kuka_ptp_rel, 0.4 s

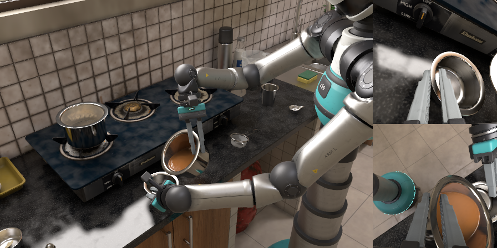R joints 44 20 -39 87 -110 99 -49, 411 -13 165, -16 46 -87, 99 11 -13, 16. L joints 31 5 -5 51 -120 59 -40, 555 48 42, 43 -69 -59, -50 -72 48, 12. Torso joints 332. Camera 405 828 804, 4 -84 -54, -100 -4 -2

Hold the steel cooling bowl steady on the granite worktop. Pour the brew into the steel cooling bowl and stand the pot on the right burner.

R: PTP_REL {A1 3.04, A2 -2.76, A3 -1.59, A4 -6.71, A5 0.21, A6 1.77, A7 -0.36}
R: GRIP(0.0)
L: GRIP(8.1)
